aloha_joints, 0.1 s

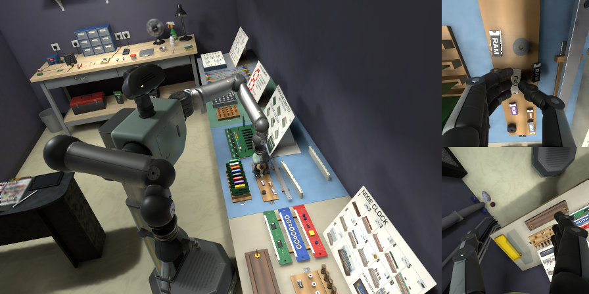R joints -7 139 1 94 -77 48 13, 429 -524 451, 0 0 -100, 0 100 0, 126, tips 0 -75 145, 23 74 147, 0 74 147, -23 74 147. L joints 90 61 -121 111 -60 -10 -25, 420 341 29, -1 -1 -100, 95 31 -1, 9, tips 0 14 143, 23 -13 146, 0 -13 146, -23 -13 146. Torso joints 803. Base. Camera 789 -895 1188, -35 73 -59, 93 34 -13
[1.569, 1.068, -2.117, 1.936, -1.056, -0.177, -0.441, 0.07, 0.000, 0.014, 0.143, 0.023, -0.013, 0.146, 0.000, -0.013, 0.146, -0.023, -0.013, 0.146, -0.114, 2.424, 0.023, 1.635, -1.350, 0.835, 0.225, 1.00, 0.000, -0.075, 0.145, 0.023, 0.074, 0.147, 0.000, 0.074, 0.147, -0.023, 0.074, 0.147, 0.803, 0.000, 0.000, 0.000]

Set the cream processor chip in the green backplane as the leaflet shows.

[1.635, 1.128, -2.085, 2.011, -1.145, -0.151, -0.372, 0.00, 0.000, 0.001, 0.138, 0.023, -0.006, 0.143, 0.000, -0.006, 0.143, -0.023, -0.005, 0.143, -0.111, 2.423, 0.022, 1.637, -1.350, 0.834, 0.225, 1.00, 0.000, -0.075, 0.145, 0.023, 0.074, 0.147, 0.000, 0.074, 0.147, -0.023, 0.074, 0.147, 0.804, 0.000, 0.000, 0.000]
